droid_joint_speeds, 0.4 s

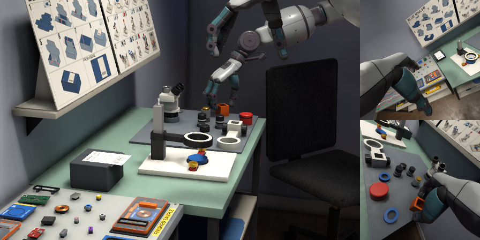R joints 123 70 -115 91 112 -35 -33, 750 -449 53, 1 0 -100, 77 64 1, 54, tips 21 21 153, 30 95 155, 6 95 155. L joints 95 87 -35 123 85 -86 35, 567 444 426, 0 0 -100, -100 0 0, 119, tips 22 14 152, 30 -130 154, 6 -130 154. Torso joints 411. Base. Camera 436 1715 662, 21 -93 -30, -98 -22 1

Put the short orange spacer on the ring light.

[-0.04, -0.01, 0.01, -0.02, 0.01, 0.03, -0.02, 0.54, 0.000, 0.000, 0.000, 0.000, 0.000, 0.000, 0.000, 0.000, 0.000, 0.00, 0.00, 0.00, 0.00, 0.00, 0.00, 0.00, 0.00, 0.000, 0.000, 0.000, 0.000, 0.000, 0.000, 0.000, 0.000, 0.000, 0.001, 0.000, 0.000, 0.000]
